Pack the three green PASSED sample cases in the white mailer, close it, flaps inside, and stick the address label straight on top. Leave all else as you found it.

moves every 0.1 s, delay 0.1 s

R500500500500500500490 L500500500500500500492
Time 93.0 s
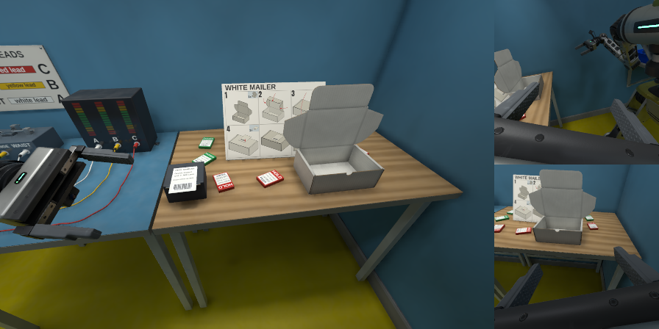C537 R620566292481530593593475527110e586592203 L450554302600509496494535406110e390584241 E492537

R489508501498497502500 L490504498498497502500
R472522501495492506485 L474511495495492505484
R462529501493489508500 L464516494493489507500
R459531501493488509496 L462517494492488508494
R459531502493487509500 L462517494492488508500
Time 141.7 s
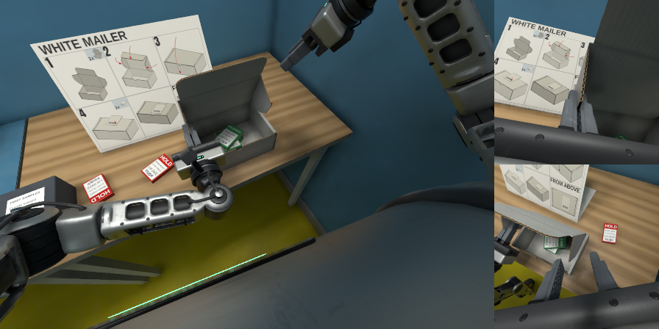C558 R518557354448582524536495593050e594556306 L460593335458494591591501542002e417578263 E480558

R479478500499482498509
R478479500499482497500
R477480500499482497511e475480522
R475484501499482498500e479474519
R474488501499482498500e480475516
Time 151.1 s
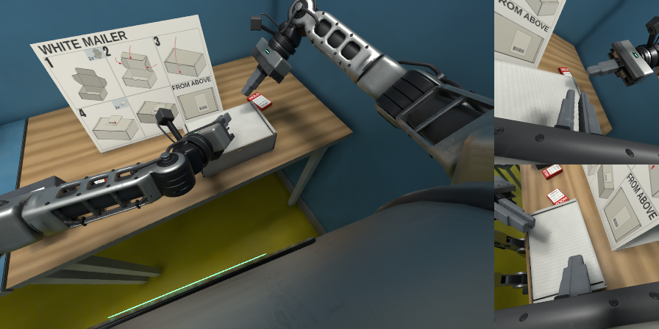C558 R497590363438574475463500593000e571559318 L487588340534527590579439488012e403569260 E480558

L507493501496502482500
L501494496496501482500
L496496492497500482505
L490498486497499482500
L484500479496499482504
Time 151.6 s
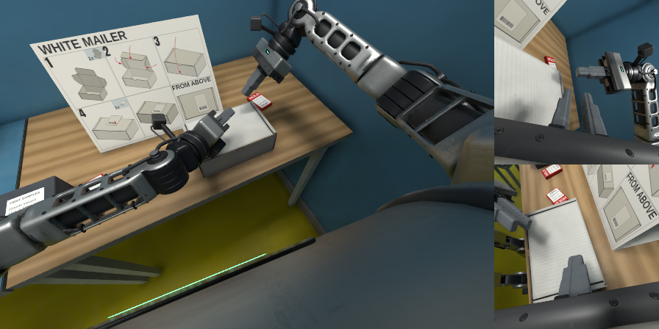C558 R497590363438574475463500593000e571559318 L485585336544519588550413494021e401575251 E480558

L476503472496498483500
L470505467497497483500
L466507464498497485500
L463509463498497487505e487500436
L462510463499497489500e491496434
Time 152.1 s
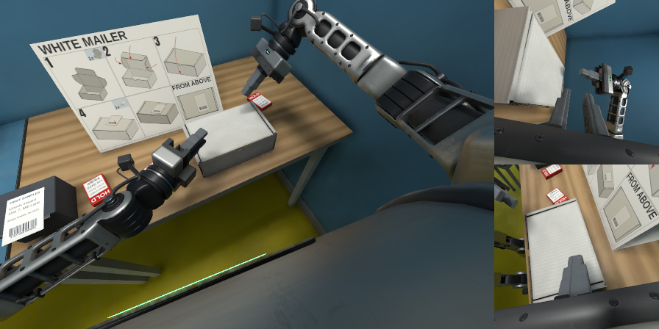C558 R497590363438574475463500593000e571559318 L469588319544512589525403500026e392579221 E480558

L463510465499497491500e497494436
L469509472499497493500e503494447
L476507480500498495500e511499456
L480506483501498497500
L480506483500498497504
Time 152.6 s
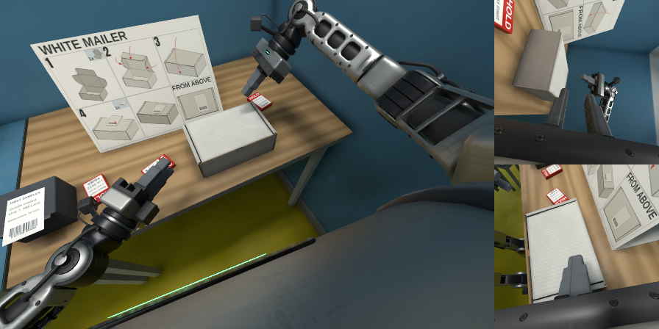C558 R497590363438574475463500593000e571559318 L453593304542507591513401502026e396578192 E480558

L476508480499498496500e556516449
L471510478499497497500e555510455
L468509476500497497500e545502465
L463510473501497496500e537497472
L458510470501496496500
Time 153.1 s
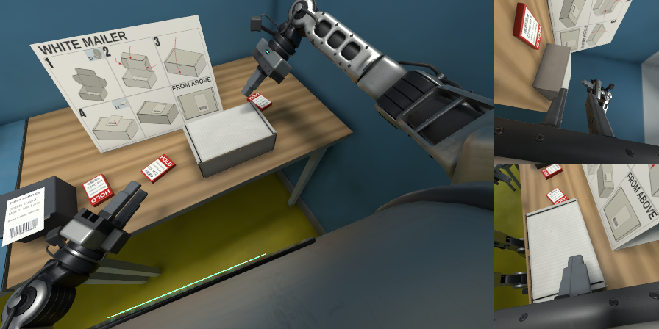C558 R497590363438574475463500593000e571559318 L437598291538506592506400504030e421581169 E480558

L455510470501496496500
L454510472501496497500
L453510474501496498500
L452510476502496498500
L451509478502496498500
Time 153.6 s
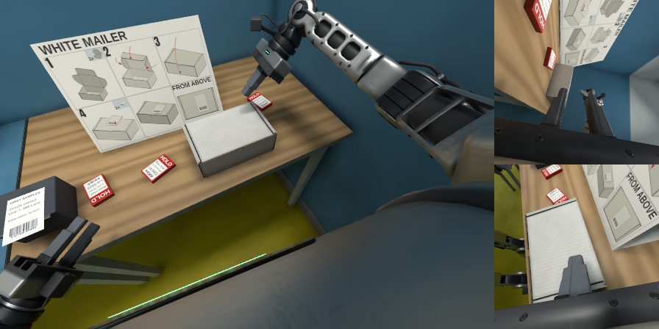C558 R497590363438574475463500593000e571559318 L412604274532503595501400503030e427578163 E480558

L449508480501496498500
L448508483501496499500
L447508486502496500500
L446507488502496501500
L453506491501497501500
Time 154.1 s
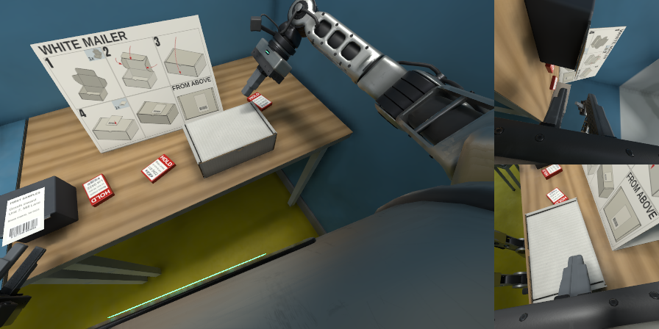C558 R497590363438574475463500593000e571559318 L383608265525500597500400500030e419579168 E480558

L474503496500498500500
L493501500500499500500
L500500501
hold
hold
hold
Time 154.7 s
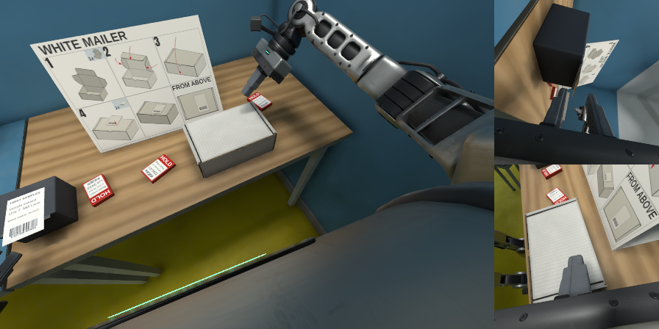C558 R497590363438574475463500593000e571559318 L376609264523500597500400500030e416580171 E480558

L501500500
R500500499 L501501500
hold
hold
L502500509
L505500519
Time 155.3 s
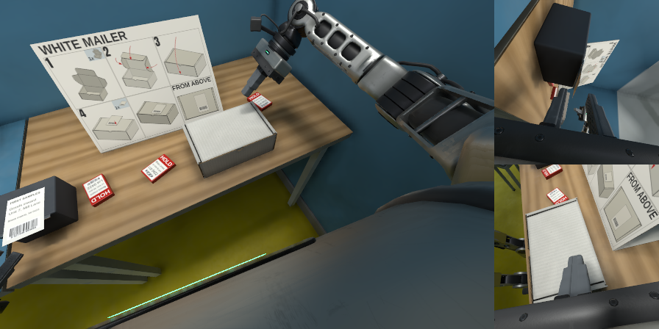C558 R497590363438574475463500593000e571559318 L377609265523500597500400500030e416580171 E480558

L506499523
L505499520
L503500512
hold
hold
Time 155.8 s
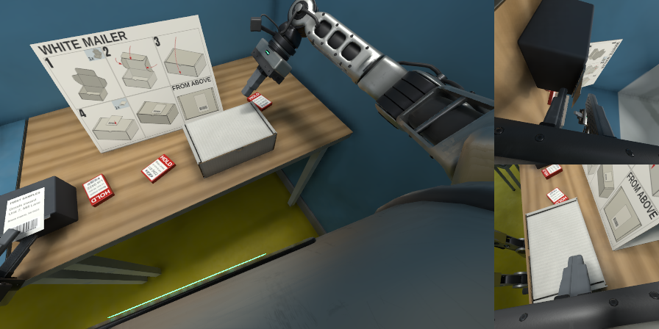C558 R497590363438574475463500593000e571559318 L379609274523500597500400500030e415582175 E480558

L499500500500500500470
hold
L500500500
hold
hold
hold
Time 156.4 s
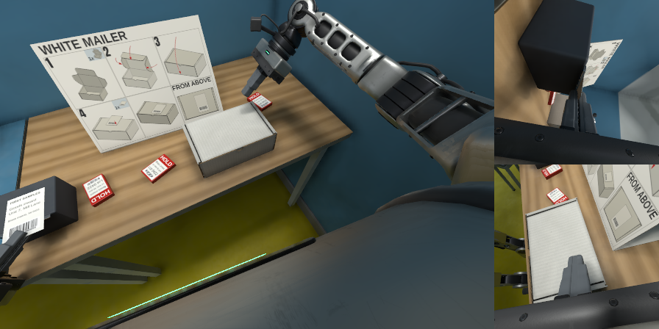C558 R497590363438574475463500593000e572559318 L379609274523500597500400500000e415582175 E480558

L501485500
L502471501
L512469505
L523475512
L534486520500500500500
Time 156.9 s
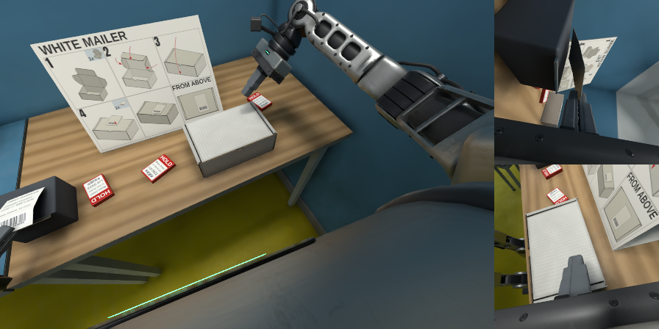C558 R497590363438574475463500593000e571559318 L384597276523500597500400500000e415578169 E480558

L543496524
L546499525
L546499526500501500500
L546500526499501499500
L546500526
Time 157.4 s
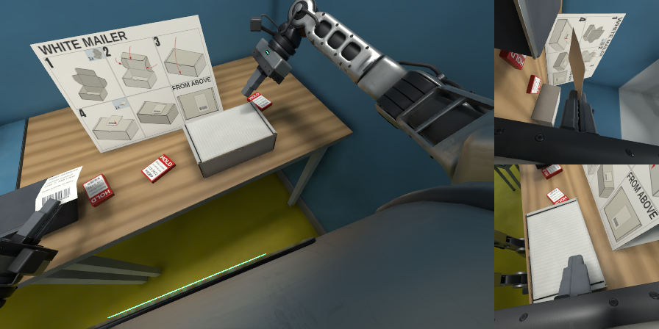C558 R497590363438574475463500593000e571559318 L406596289524500597500400500000e419582171 E480558

L547500526
L547500525
L546500525499501500500
L546500526
L546500526
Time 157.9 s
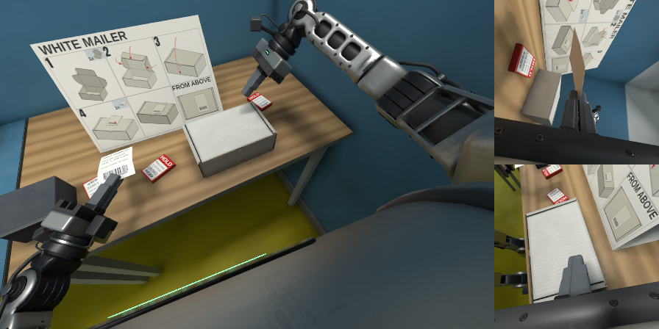C558 R497590363438574475463500593000e571559318 L435596305525501597499400501000e417587180 E480558

L546500526499501500500
L546501526
L546502526
L546501526499501500500
L546501526
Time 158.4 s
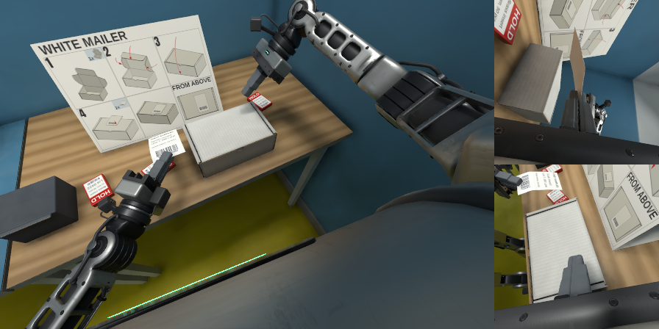C558 R497590363438574475463500593000e571559318 L460595320525501597498400502000e413594202 E480558

L546502526
L546501526499501500500
L546500526
L545501525499501500500e530507536
L541506522e530504529
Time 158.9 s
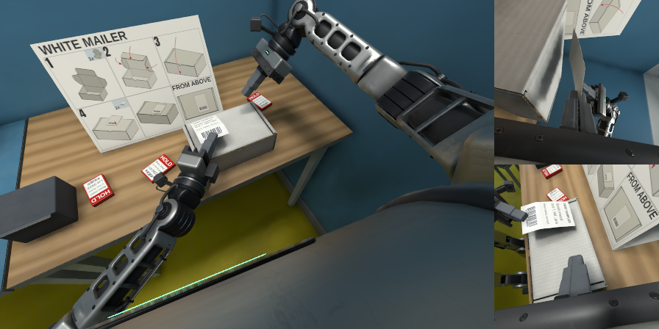C558 R497590363438574475463500593000e571559318 L483595333526502597498400503000e428600223 E480558

L533511518498501500500e529503519
L518517510497501499500e522502506
L505520503e512502497
L500514499498500499500
hold
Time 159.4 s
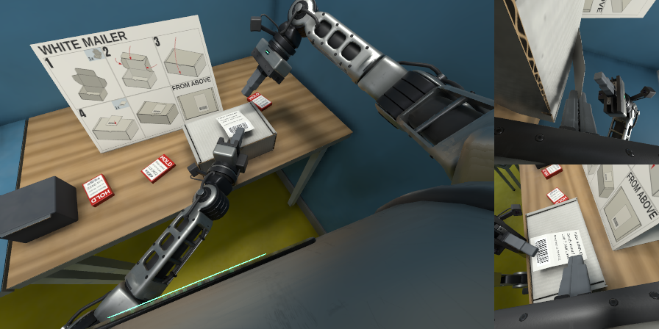C558 R497590363438574475463500593000e572559318 L495603339527505596497400506000e439601227 E480558

hold
hold
hold
L499500501
L499499501
hold
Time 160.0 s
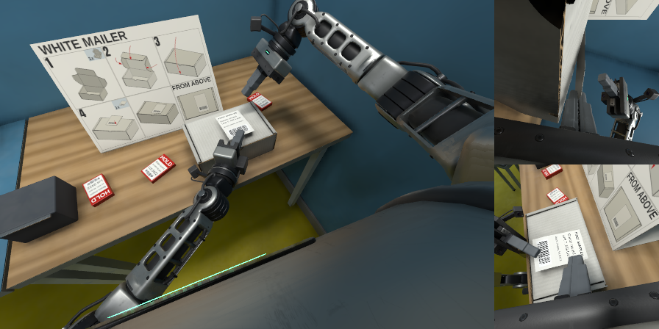C558 R497590363438574475463500593000e571559318 L495603339527506596497400507000e438601228 E480558

hold
hold
R484513492
R469526484
R468530483
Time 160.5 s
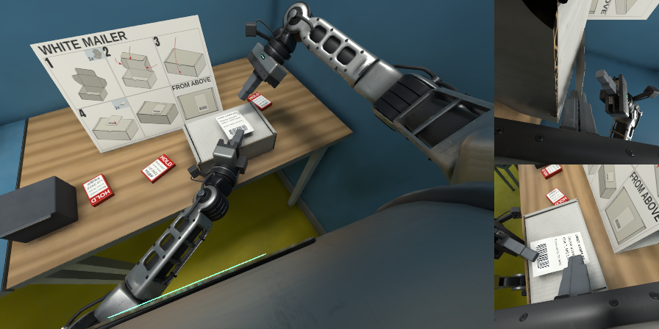C558 R490596360438574475463500593000e569562317 L495603339527506596497400507000e438601228 E480558

R477527487
R488523493
R496518498
R500510500
L500499500501500500513
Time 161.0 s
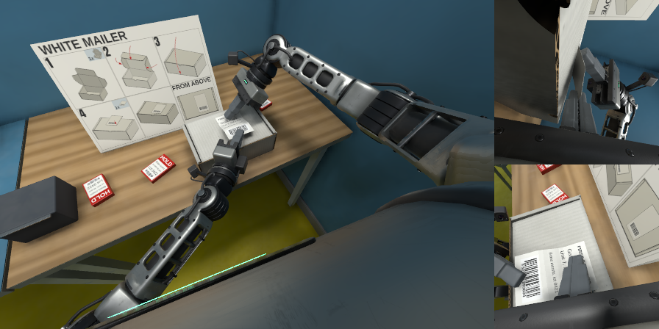C558 R484606357437574475463500593000e565567316 L495603339527505596497400506003e438601228 E480558

R500506500500501499500 L500495500
L500493500
L500495500
L500498499
L501499491
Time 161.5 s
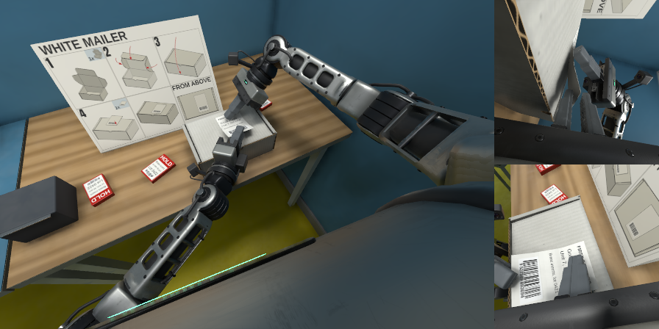C558 R484605357437574476464500593000e565567315 L495600339527505596497400506013e437601228 E480558

L500498482499500500503
L487494478
R501505499 L472491477500500500507
R502498497 L461488476
R504492493 L456486477500500499540
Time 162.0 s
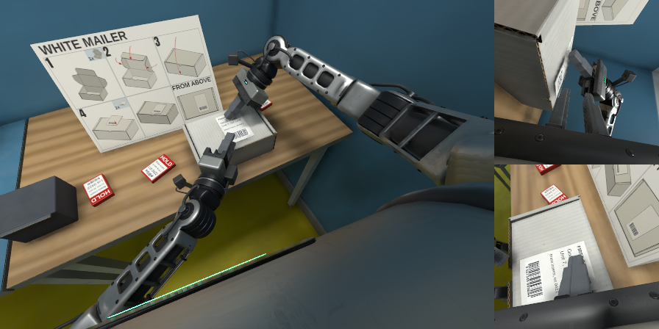C558 R485605355438574476464500593000e566567315 L482596325527506596497400507036e424599218 E480558

R508492484 L454483478
R511499477 L454480478501500500540
R509508483 L455478479501500500540
R504513493 L458478481500500500520
R501510498 L475486489
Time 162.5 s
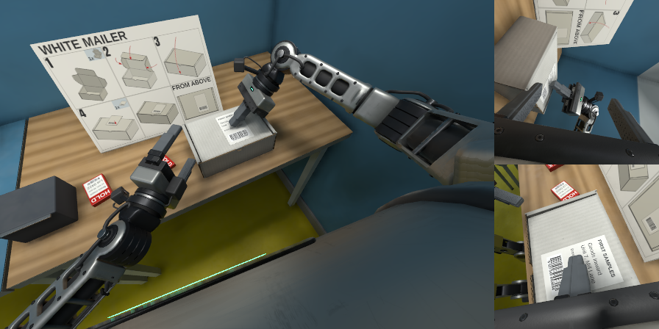C558 R488606348437574476464499593000e574569311 L458585314527506596497400507110e401587205 E480558

L492496497
hold
R500505499
R501499497
R503492493
